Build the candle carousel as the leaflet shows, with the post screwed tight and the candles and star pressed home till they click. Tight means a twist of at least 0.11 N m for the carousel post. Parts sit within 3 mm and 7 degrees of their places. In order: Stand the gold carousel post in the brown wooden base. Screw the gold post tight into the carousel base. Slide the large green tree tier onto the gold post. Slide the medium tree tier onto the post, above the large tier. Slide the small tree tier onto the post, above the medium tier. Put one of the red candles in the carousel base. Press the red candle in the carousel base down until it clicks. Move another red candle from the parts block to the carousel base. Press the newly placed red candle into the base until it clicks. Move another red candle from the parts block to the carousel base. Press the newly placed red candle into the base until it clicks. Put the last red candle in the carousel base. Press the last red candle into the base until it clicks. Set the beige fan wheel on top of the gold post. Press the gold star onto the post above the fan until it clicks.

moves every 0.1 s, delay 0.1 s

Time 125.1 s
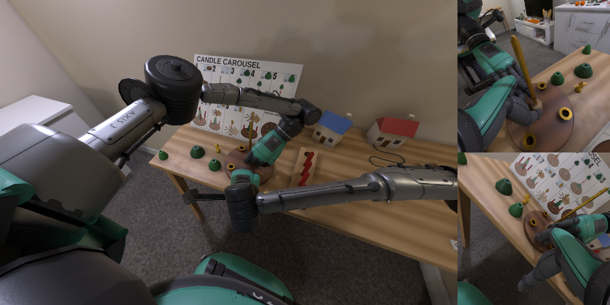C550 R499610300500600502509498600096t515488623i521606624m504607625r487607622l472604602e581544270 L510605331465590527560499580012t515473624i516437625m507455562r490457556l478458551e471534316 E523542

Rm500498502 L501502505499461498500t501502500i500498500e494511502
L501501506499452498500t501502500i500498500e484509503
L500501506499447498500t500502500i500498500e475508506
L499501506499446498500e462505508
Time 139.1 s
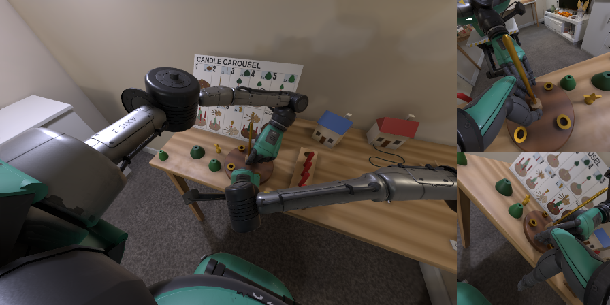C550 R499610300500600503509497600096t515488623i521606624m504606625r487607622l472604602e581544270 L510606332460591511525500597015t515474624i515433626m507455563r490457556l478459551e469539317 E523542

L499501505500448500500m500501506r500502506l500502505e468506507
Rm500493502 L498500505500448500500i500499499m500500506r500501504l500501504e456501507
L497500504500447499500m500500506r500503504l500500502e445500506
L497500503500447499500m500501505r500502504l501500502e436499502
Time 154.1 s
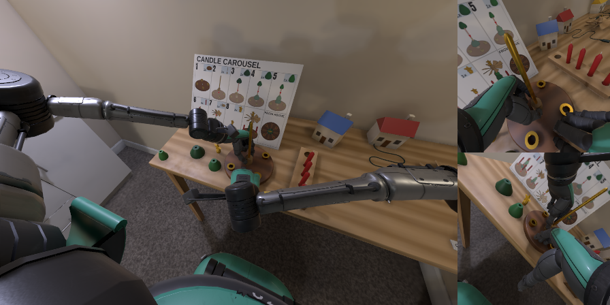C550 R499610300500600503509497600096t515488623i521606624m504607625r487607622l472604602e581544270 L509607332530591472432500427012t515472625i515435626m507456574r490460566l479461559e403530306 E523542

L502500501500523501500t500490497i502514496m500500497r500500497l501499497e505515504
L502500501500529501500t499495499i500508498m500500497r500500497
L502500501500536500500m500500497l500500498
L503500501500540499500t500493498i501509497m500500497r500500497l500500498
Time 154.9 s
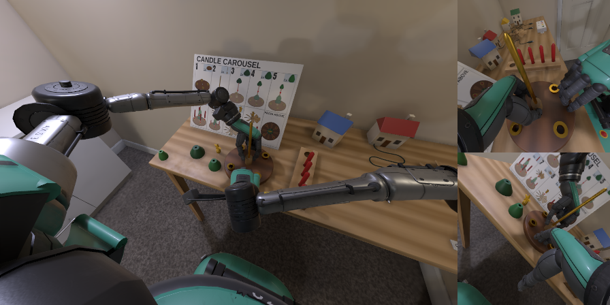C550 R499610300500600503509497600096t515488623i521606624m504606625r487607622l472604602e581544270 L510607332493591460401500517011t516471624i515436625m507456566r490460559l479460553e423541315 E523542

L502500498500544501500r500498499l500499499
L502499498501544501500t500494499
L502500498500544501500e554497499
L501500498500543501500
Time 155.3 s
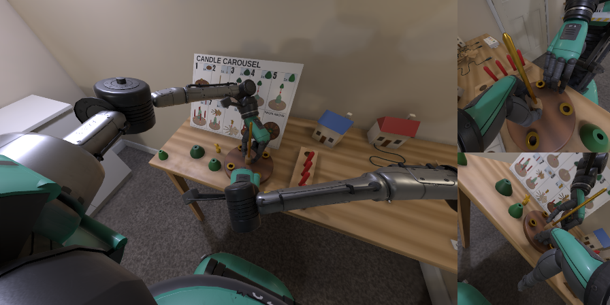C550 R499610300500600503509497600096t515488623i521606624m504606625r487607622l472604602e581544270 L510606332470591473433500574012t515472624i515436625m507456564r490458557l478459552e446542319 E523542

L500499498501543500500
L500500497501544500500e534494494
L500500497500544501500
L499499498500544501500t500492498i501509498
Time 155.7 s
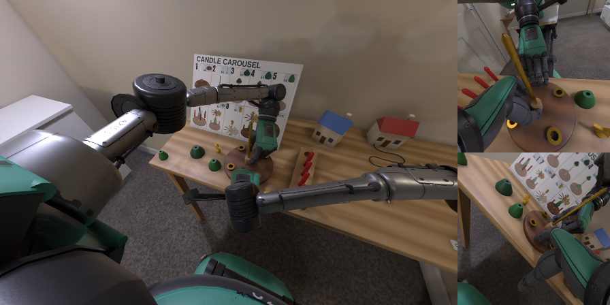C550 R499610300500600503509497600096t515488623i521606624m504606625r487607622l472604602e581544270 L510607332460592497492499600012t515472624i515436625m507456564r490458557l478459552e464541318 E523542

L499499498500543500500t500494498i501508498e512489498
L499499498501538500500i501509498
Rm500492501 L499499499501530501500t501492498i502511497m500499499
L499499500500519500500t501491498i502513497r499499499
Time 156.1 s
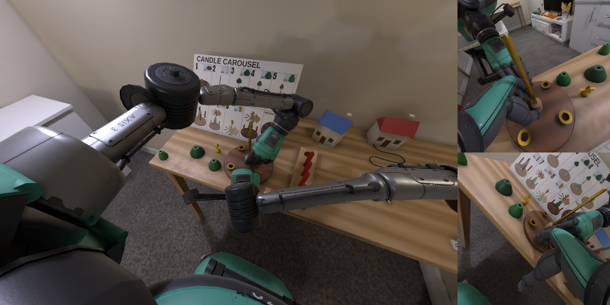C550 R499610300500600503509497600096t515488623i521606624m504606625r487607622l472604602e581544270 L510606332465591522553499585011t515472624i515435626m507456564r490458557l478459552e470537317 E523542

Lt501489498i502514496
L500500501500501500500t502488497i503516495
Lt502486496i503517494l500500499
Rm500491502 Lt502487497i503516495
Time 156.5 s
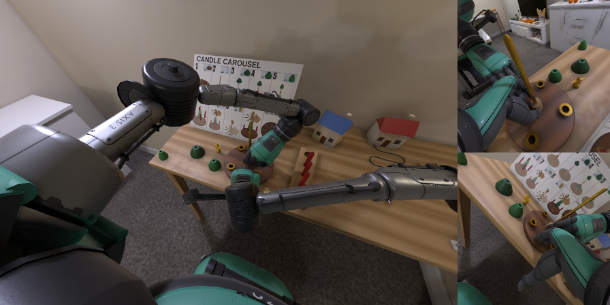C550 R499610300500600503509497600096t515488623i521606624m504607625r487607622l472604602e581544270 L510606332469591528567500574011t514471624i515435626m507455563r490457556l478459551e470535316 E523542

L500500501500497500500t501494499i501508498
Rm499491503 L500499501500494500500t500501500i499500500l500500501
L500500502500487499500t500501500i500499500
L500500503500477499500t500502500i500498500
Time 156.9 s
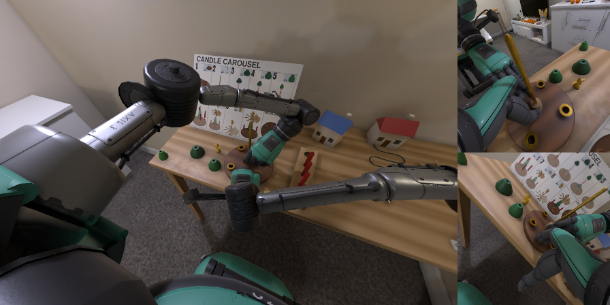C550 R499610300500600503509497600096t515488623i521606624m504607625r487607622l472604602e581544270 L510606332467591526562500578013t514472624i515434626m507455563r490457556l478459551e470536316 E523542

L501500503500465499500t500502500i500498500e497507501
Rm500491502 L501501504499455500500t500503500i500497500
L500501505499450500500t501504500i500496500m500501505r500500503l501500501
L499501505500448499500m500502507r500502506l501502503e470506507
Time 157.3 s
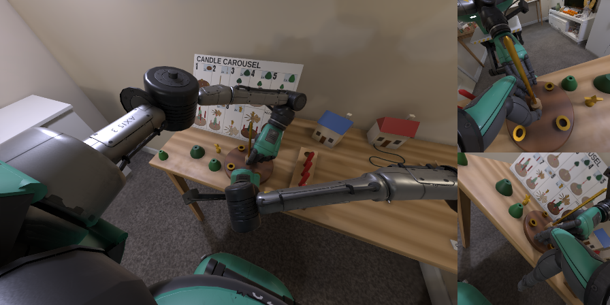C550 R499610300500600503509497600096t515488623i521606624m504606625r487607622l472604602e581544270 L510606332459591505511499599017t514474624i515431626m507455563r489457556l478458552e466541317 E523542

L499500505500448499500m500502508r500501504l501501503e459501508
L498499504500448499500i500500499m499500506r500502505l501502505e449500507
L498500503500448499500m499500502r501502503e440500503
L497500503500448499500m500500502r500502503l501501504
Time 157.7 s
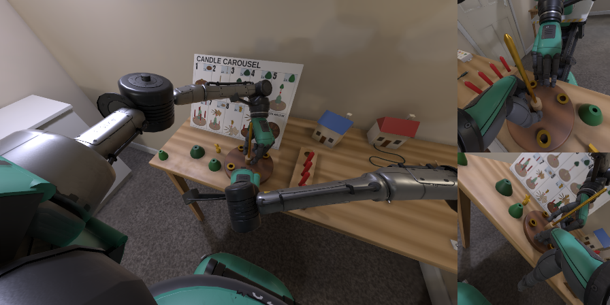C550 R499610300500600503509497600096t515488623i521606624m504606625r487607622l472604602e581544270 L510606333465591479446499584019t515477624i515429626m507457571r490458561l478460555e452541320 E523542

L496500502500448499500m500500502r500500502l500500502e433496492
L496499501500448499500r500500502e434492486
L497499500500448499500l500500501e438490481
L496500499500448499500
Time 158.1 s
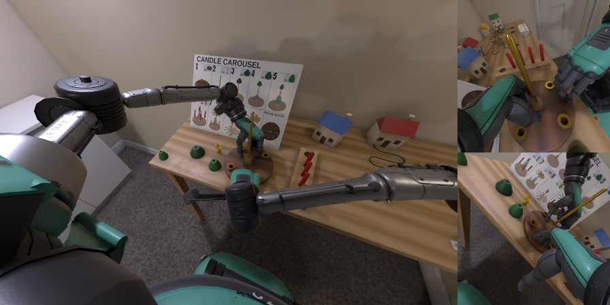C550 R499610300500600503509497600096t515488623i521606624m504606625r487607622l472604602e581544270 L509607333490591461402498521019t515477624i515429625m506457574r490460565l479461559e425539316 E523542

L497500499500456499500
L499499498501468498500e475484486
L499500498500475499500
L499500499500477500500e493481495
